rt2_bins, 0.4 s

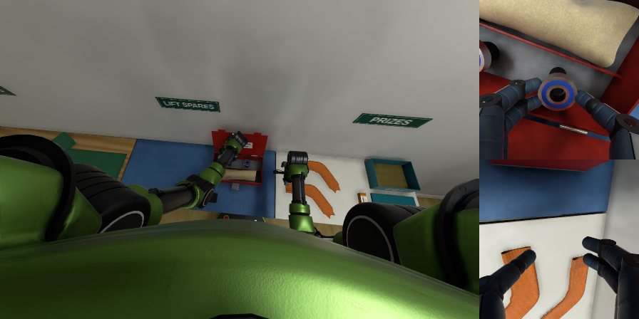R 403 -225 133, 36 0 -93, 93 7 36, 58, tips 0 -38 145, 12 37 147, -12 37 146. L 477 117 77, 0 0 -100, -26 97 0, 38, tips 0 27 144, 12 -29 146, -12 -27 146. Base. Camera 91 5 1014, 39 4 -92, 10 -100 0

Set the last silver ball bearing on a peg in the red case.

0 128 128 128 128 128 128 139 128 128 128 128 128 128 128 128 128 128 128 121 128 128 128 207 128 128 128 128 128 128 128 128 128 128 128 128
